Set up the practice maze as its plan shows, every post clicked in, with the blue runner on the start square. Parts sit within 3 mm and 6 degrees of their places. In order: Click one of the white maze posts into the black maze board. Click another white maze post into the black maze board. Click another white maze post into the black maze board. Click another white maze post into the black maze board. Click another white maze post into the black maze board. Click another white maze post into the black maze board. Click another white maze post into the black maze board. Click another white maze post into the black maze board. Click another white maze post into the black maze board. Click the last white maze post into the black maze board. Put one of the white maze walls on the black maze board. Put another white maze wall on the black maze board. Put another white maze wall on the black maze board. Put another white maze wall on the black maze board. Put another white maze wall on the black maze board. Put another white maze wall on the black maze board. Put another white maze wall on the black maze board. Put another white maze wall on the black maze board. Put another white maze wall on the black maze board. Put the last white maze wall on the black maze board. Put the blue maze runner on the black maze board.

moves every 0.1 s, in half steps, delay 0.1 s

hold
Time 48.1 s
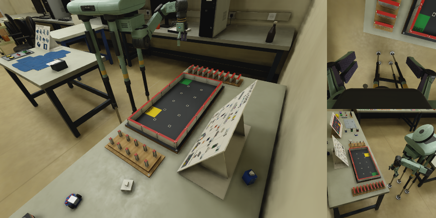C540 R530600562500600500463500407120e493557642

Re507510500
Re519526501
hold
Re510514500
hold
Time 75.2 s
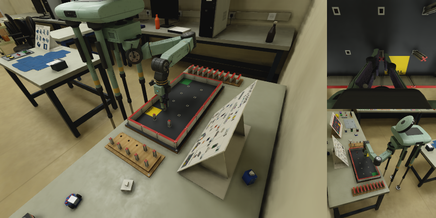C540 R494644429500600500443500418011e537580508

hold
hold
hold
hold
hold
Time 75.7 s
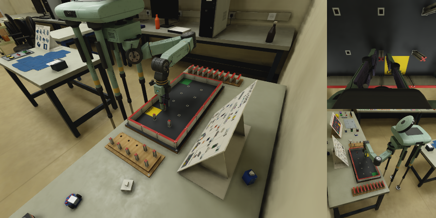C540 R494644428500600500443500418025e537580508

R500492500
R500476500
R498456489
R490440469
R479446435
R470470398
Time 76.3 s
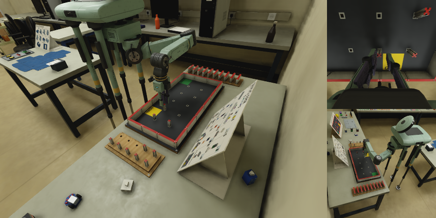C540 R493636426500600500443500418025e537576505

R465494376
R463502369
R460500370
R460500370
R460502370
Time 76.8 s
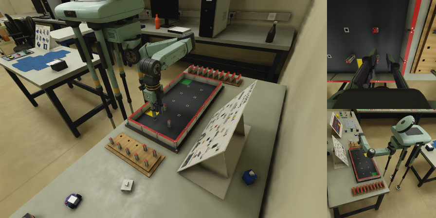C540 R484632395500600501443500418025e530573473

R462502371
R463502376
R466502386
R474508410
R486516442
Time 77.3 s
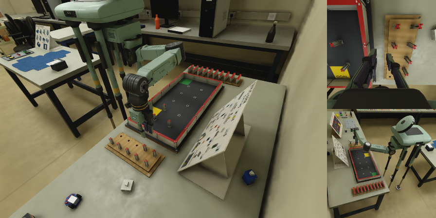C540 R474632363500600501443501418025e511575444

R495520475
R500514493
R501508498
hold
hold
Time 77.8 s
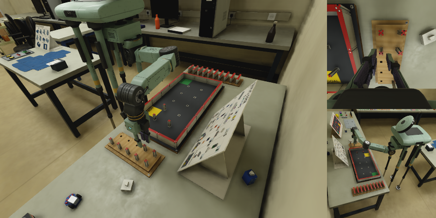C540 R472635355500600500443500418025e506578438

hold
R500514500
R500530500
R502538501
R503534499500500500475
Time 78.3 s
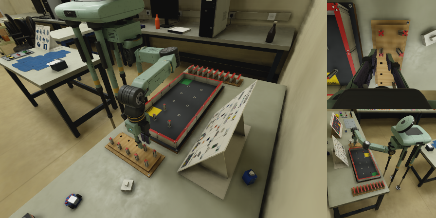C540 R472638355500600500443500418025e506579438

R501520498
R500508500
hold
hold
hold
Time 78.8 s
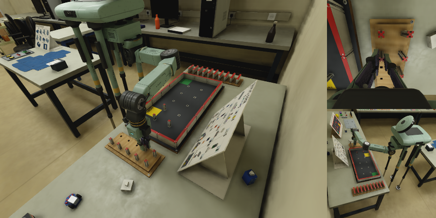C540 R472643355500600500443500418012e507581438

hold
hold
hold
R500496500
R500490500
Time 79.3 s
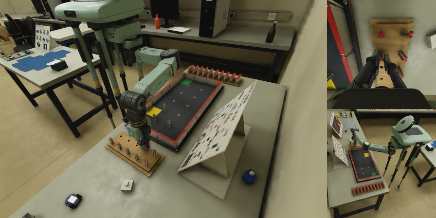C540 R472643355500600500443500418011e507581438

R500478500
R502462501
R510436514
R522418532
R548438566
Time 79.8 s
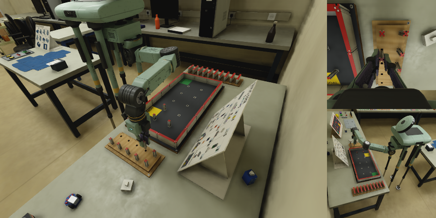C540 R473635356500600500443500418011e507577440

R572474594
R586496613
R586500616
R583500613
R583502613
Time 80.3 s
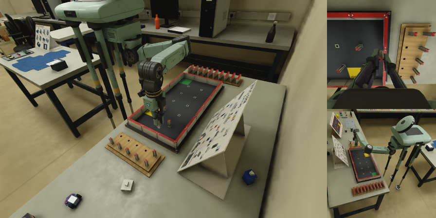C540 R490626379500600499443499418011e525572463

R583502613
R581504610
R573520599
R561536582
R539544550
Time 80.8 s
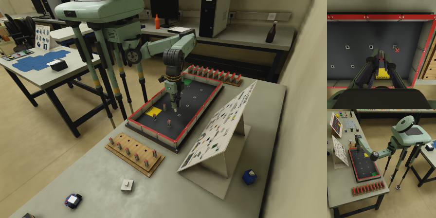C540 R511627407500600499443499418011e535573495

R514540519
R501526503
R500512500
hold
hold
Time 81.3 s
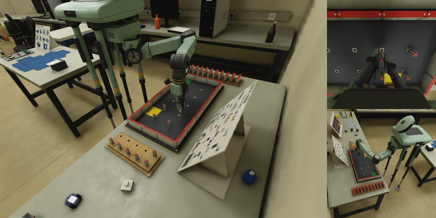C540 R516635414500600500443500418011e537578502

hold
R494514501
R492528502
R492530502
R494524501
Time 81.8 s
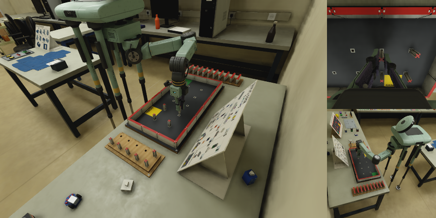C540 R515639414500600500443500418011e537579502

R499520502
R500518500
R500516500
R500516500
R500516500
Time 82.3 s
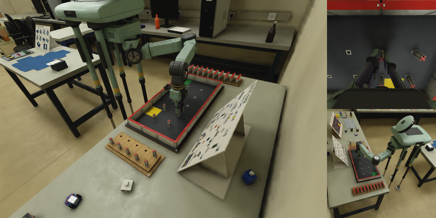C540 R514644414500600500443500418011e538582502

R500518500
R500510500
R500500500
R500498500
hold
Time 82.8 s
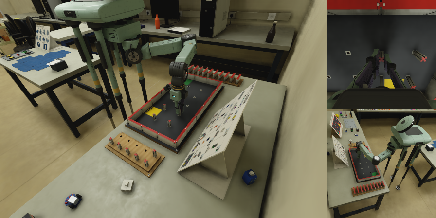C540 R514644414500600500443500418011e538582502

hold
R500498500500500500514
hold
hold
hold
hold
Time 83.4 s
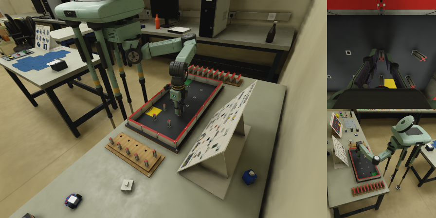C540 R514644414500600500443500418025e538582502

hold
R500492500
R500478500
R495458489
R487438472
R474444442
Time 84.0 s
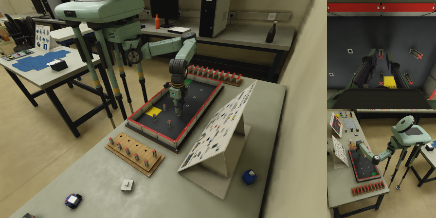C540 R514640414500600500443499418025e537579501

R458470409
R448494388
R445502381
R445500381
R443500380
